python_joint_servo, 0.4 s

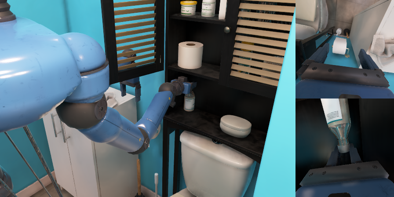R joints -15 38 69 -24 -31 24, 843 -53 1044, 98 5 -19, -5 100 0, 31. L joints 0 49 65 0 -114 0, 682 216 952, 0 0 -100, 0 100 0, 94. Torso joints 630. Camera -233 -682 1576, 68 58 -45, 64 -77 -2
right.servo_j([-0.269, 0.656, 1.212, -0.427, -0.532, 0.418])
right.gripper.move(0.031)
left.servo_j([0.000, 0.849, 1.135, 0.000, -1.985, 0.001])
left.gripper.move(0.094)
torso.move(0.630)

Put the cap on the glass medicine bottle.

right.servo_j([-0.269, 0.655, 1.192, -0.442, -0.515, 0.435])
right.gripper.move(0.001)
left.servo_j([0.000, 0.850, 1.133, 0.000, -1.983, 0.001])
